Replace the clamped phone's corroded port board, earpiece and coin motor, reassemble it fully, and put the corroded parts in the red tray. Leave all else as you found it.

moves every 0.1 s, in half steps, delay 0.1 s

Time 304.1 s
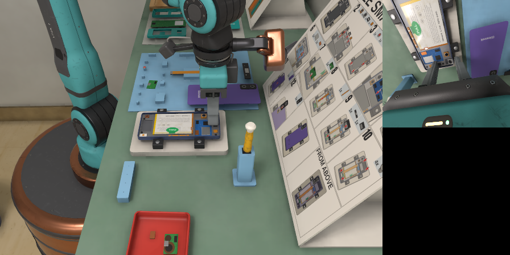C542 R507618391500600499503501600040

R499498494
R499498494
R499498494
hold
hold
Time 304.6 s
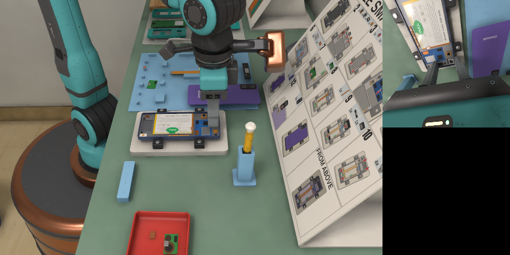C542 R507618389500600499503501600040

hold
R498498499
hold
R498498496
hold
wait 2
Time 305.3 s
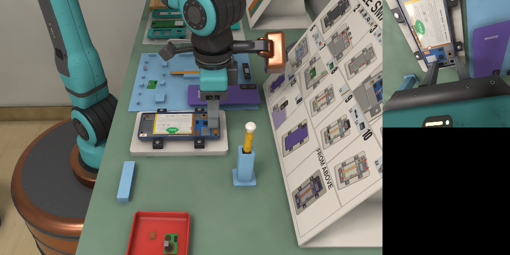C542 R507618389500600499503501600040

hold
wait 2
R498498499
hold
R499498497
hold
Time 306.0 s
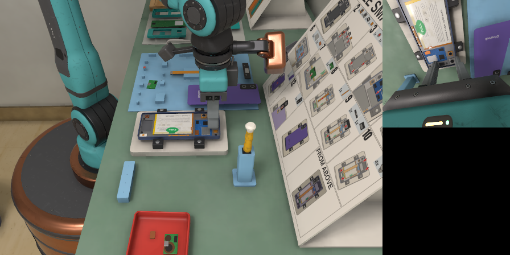C542 R507618388500600499503501600040

hold
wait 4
R499496502
R497494501
R497494493
R496494483
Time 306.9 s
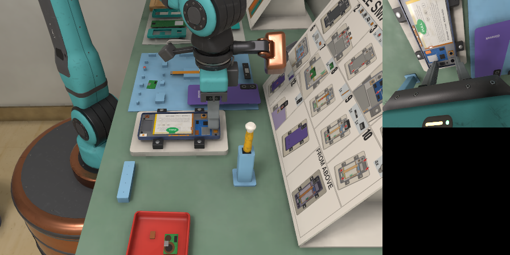C542 R507617388500600499503501600040

hold
R497498489
R499502497
R498506499
hold
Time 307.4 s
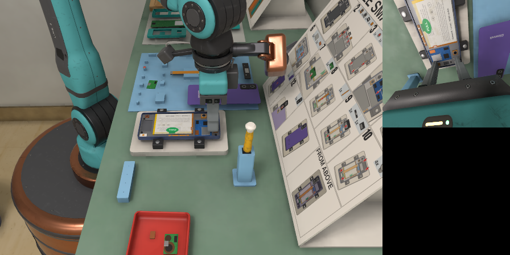C542 R507617386500600500503500600040

R499504502
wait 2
R499488502
R493476503
R474468507499500497500
R451470514499500494479
